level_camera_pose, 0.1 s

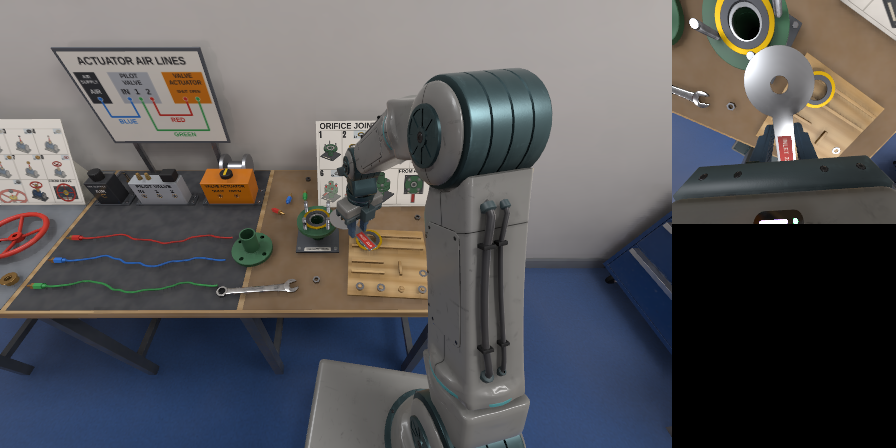R 59 587 496, 0 100 -1, 83 0 56, 28. Base. Camera 740, 0 75 66, 100 0 0
R515647374500600499583500556028 B500500500

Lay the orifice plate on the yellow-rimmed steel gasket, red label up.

R501645378500600500596501527001
